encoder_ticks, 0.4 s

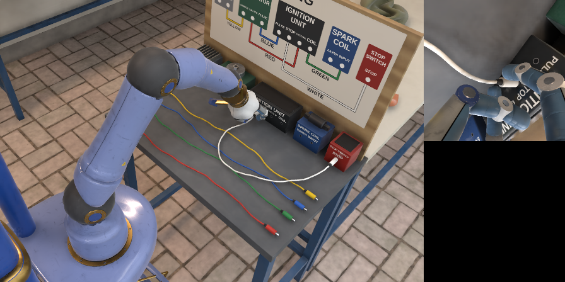R joints 22 24 24 110 -31 16 24, 625 -19 31, 55 0 -83, 83 0 55, 28, tips 0 28 103, 17 10 147, -16 10 146. Torso joints 376. Base. Camera -163 -535 910, 52 44 -73, 69 -72 5
2295,2325,2316,3297,1700,2230,2325,28,0,28,103,17,10,147,-16,10,146,376,0,0,2048

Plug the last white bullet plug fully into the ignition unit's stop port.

2298,2320,2319,3302,1703,2232,2325,29,0,28,103,17,10,147,-17,10,147,376,0,0,2048
